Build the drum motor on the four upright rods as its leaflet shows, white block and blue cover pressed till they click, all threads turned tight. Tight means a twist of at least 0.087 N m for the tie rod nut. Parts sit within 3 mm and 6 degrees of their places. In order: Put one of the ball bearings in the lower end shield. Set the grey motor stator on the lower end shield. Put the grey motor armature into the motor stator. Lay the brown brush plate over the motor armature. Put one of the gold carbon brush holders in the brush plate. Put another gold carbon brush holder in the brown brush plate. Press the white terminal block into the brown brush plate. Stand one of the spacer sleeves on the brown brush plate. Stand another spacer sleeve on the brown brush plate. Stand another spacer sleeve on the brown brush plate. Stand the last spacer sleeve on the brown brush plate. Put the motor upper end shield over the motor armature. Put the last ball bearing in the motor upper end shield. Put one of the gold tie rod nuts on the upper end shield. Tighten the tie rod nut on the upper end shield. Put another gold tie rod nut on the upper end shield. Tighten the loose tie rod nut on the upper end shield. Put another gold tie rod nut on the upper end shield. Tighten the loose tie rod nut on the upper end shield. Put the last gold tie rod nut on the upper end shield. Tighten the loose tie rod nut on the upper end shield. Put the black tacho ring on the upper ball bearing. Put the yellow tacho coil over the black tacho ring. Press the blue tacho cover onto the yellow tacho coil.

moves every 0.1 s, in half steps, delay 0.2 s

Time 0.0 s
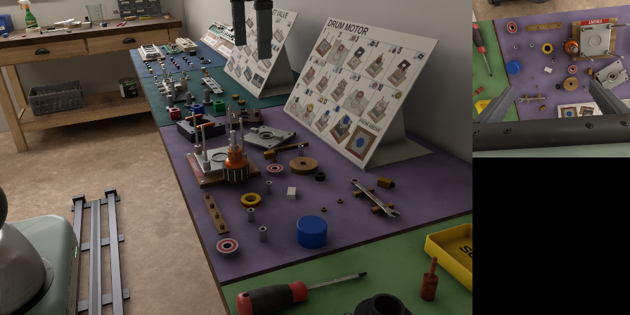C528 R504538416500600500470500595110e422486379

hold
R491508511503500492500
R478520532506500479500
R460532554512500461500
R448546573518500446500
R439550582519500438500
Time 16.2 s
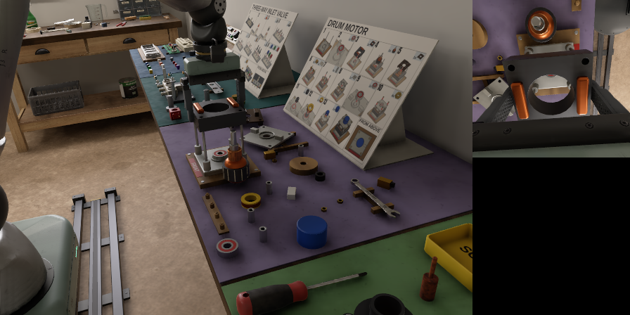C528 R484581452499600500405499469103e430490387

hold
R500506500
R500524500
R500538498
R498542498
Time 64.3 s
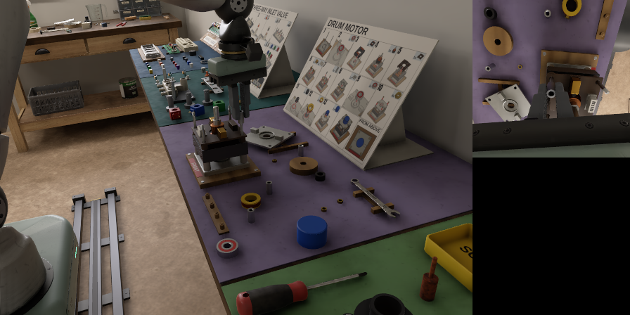C528 R497581445500600500412500453011e415498416

R500524500
R500512498
R500504500500500500510
hold
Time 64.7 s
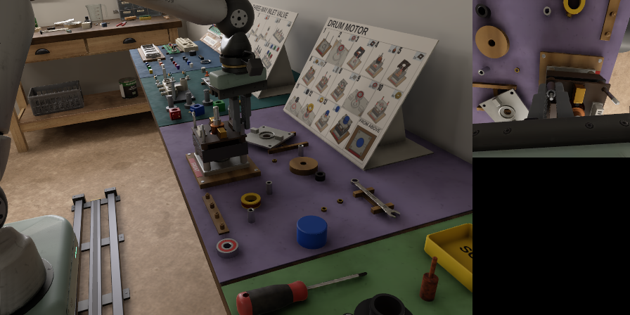C528 R497587445500600500412500453011e415500418

hold
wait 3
R500470500
R501442494
R502440464
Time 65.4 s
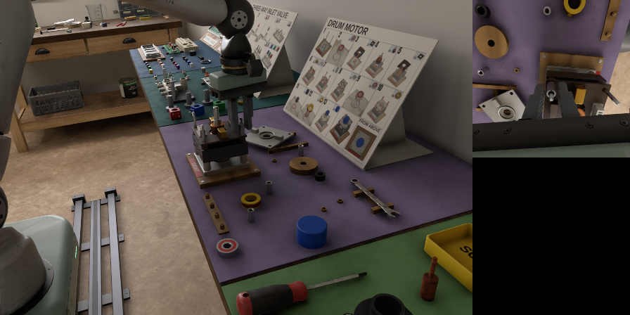C528 R497586445500600500412500453021e415500418

R503460432500500500506e492474461
R506506410e498478466
R505550402e507486473
R505570398e517492478
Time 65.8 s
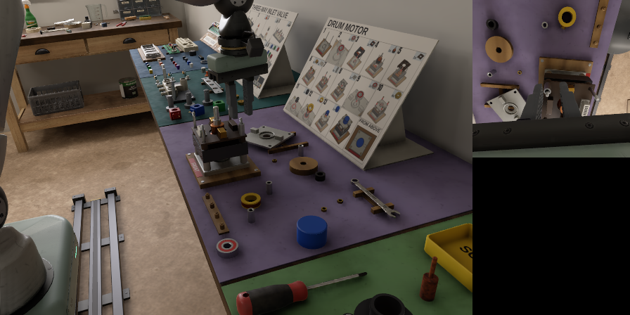C528 R498576435500600500412500453027e414494410

R505570398e522496482
R507568398e528500485
R505566402e532504487
R502552422
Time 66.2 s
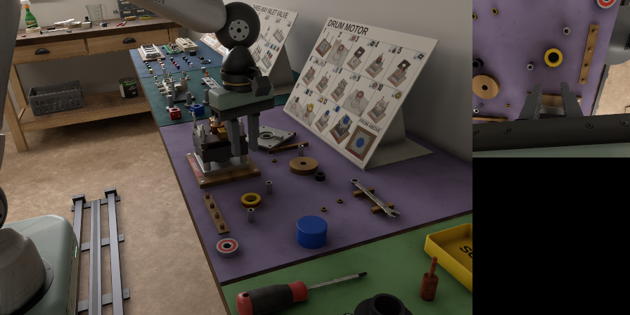C528 R499591413500600501412500453027e419493405

R504536448
R503518474
hold
hold
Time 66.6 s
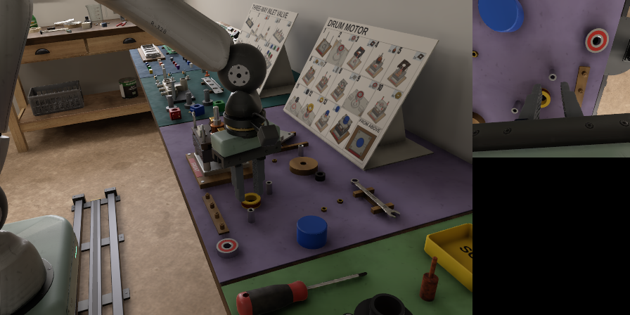C528 R500601397500600500412500453027e424494404

hold
R500518500
R500538500
R500542500
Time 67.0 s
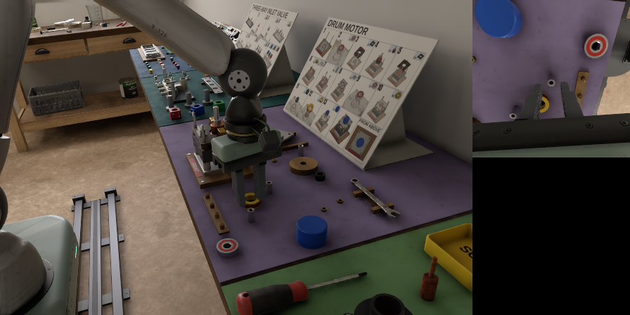C528 R500602397500600500412500453027e424494404

R500534500
R500518500
hold
R500500500
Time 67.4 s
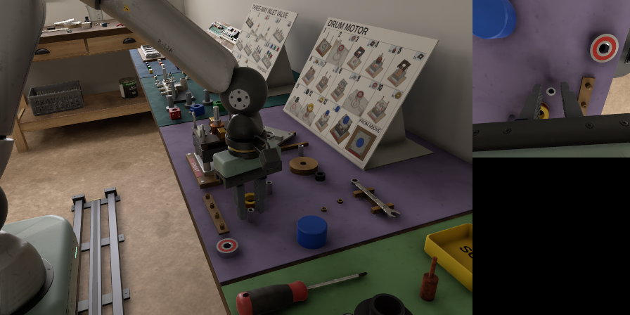C528 R500610397500600500412500453027e428497406

R500500500500502500473
hold
R500500500500500500500
hold
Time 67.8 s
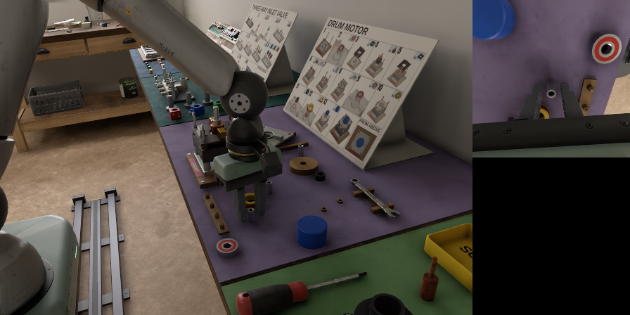C528 R500610397500600500411500454011e428497406

hold
hold
R500470500e484492498
R500436500
R498406502
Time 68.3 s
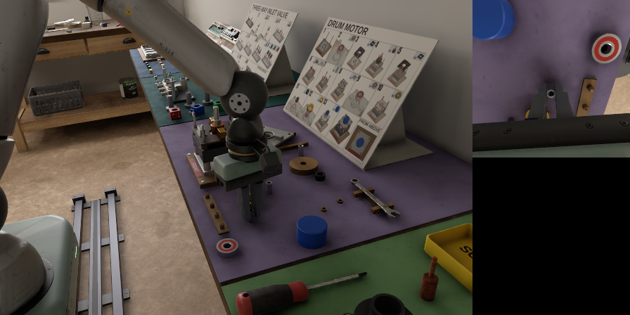C528 R500608397500600500411500454011e427496406

R499392508e454468463
R493408544e458482483
R489436585e465494506
R486460611e475504523
